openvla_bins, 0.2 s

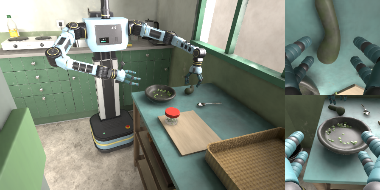R -47 -109 1143, 89 14 44, 33 48 -82, 88, tips 19 -52 132, 19 52 131, -19 53 131, -19 -52 131. L 368 -84 1282, -10 91 39, 84 29 -46, 63, tips 19 39 131, 19 -39 131, -19 -40 131, -19 40 131. Base. Camera 633, 2 -87 -50

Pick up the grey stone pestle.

128 128 128 128 128 128 200 128 128 128 128 128 128 128 128 128 128 128 128 128 132 130 125 128 130 144 128 128 128 128 128 128 128 128 128 128 128 128 128 128 128
